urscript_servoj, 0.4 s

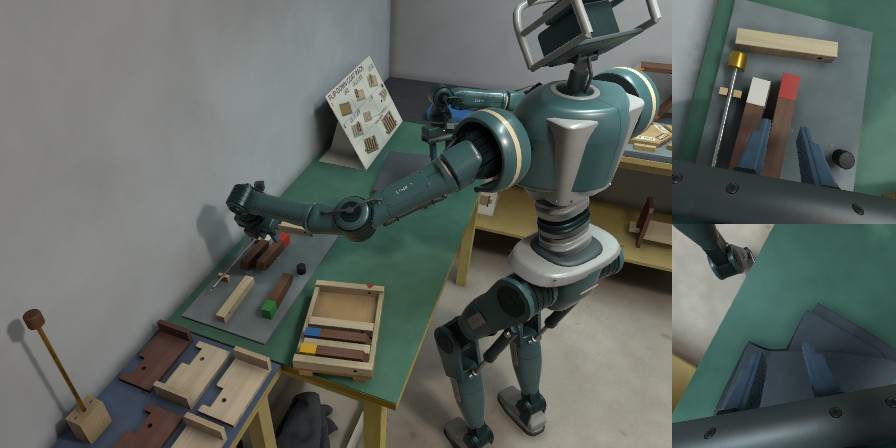R joints 66 10 -72 83 -104 103 -102, 428 8 141, -19 3 -98, 14 99 0, 40. L joints 27 62 -7 48 -95 87 -89, 430 604 91, 27 -37 -89, -81 -58 -1, 30. Torso joints 423. Base. Camera -663 980 989, 70 -38 -60, -50 -87 -3
servoj([1.1602, 0.1760, -1.2497, 1.4558, -1.8190, 1.7921, -1.7852]) # right
rq_move(161) # right
servoj([0.4649, 1.0846, -0.1284, 0.8293, -1.6637, 1.5262, -1.5576]) # left
rq_move(186) # left
set_torso([0.423])
set_base([0.000, 0.000, 0.0000])

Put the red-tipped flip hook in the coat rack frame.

servoj([0.4920, 1.0216, -0.1683, 0.7514, -1.6908, 1.4662, -1.6071]) # left
set_base([0.000, 0.000, 0.0001])
